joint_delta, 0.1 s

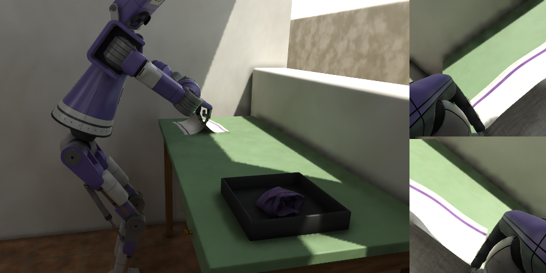R joints 77 0 -81 95 15 -95 79, 445 144 856, 0 0 -100, 100 6 0, 0, tips 16 40 123, 16 54 124, 6 45 62, -10 43 56. L joints 17 85 -18 115 44 -40 50, 436 392 856, 0 0 -100, -100 -6 0, 0, tips 16 -40 123, 17 -54 123, 7 -45 63, -10 -43 55. Torso joints 440. Base. Camera 110 -1423 1230, 20 94 -27, 98 -21 1

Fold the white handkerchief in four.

R518501515504503491491501t500509497i502490496m500500500r500500500 L528496509501523484475500t501492497i501508497m500501501r500500500 B500500500
